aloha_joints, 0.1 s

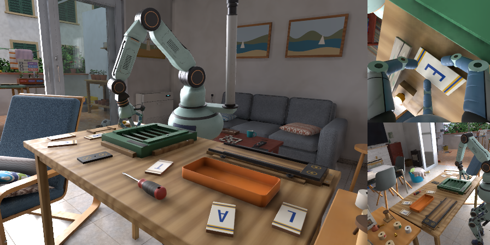R joints 33 33 120 -4 41 -16, 227 -206 12, -38 9 -92, 89 -21 -39, 54, tips 0 -32 134, 33 16 137, -33 15 138. Torso joints 253. Base. Camera 1191 591 319, -87 -45 -21, -47 88 3
[0.568, 0.573, 2.097, -0.073, 0.723, -0.279, 0.38, 0.000, -0.032, 0.134, 0.033, 0.016, 0.137, -0.033, 0.015, 0.138, 0.253, 0.000, 0.000, 0.000]

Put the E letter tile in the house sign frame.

[0.568, 0.569, 2.100, -0.073, 0.734, -0.280, 0.26, 0.000, -0.028, 0.134, 0.022, 0.013, 0.135, -0.022, 0.013, 0.135, 0.252, 0.000, 0.000, 0.000]
